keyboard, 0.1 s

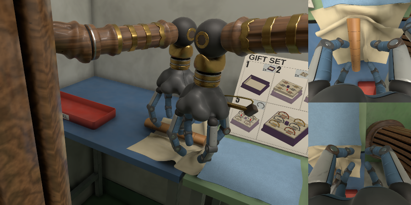R 131 379 560, -1 100 1, -97 0 -26, 52, tips 0 -36 179, 35 0 179, 0 35 179, -38 2 180. L 90 398 739, 1 100 0, 26 -1 -97, 92, tips 0 57 179, 55 0 179, 0 -55 179, -55 0 179. Base. Camera 466, 2 41 91, 100 -6 0

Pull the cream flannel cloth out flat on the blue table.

R> x1 ring 4 -2 -1 L> d2 f14 w4 x1 thumb 0 -1 0
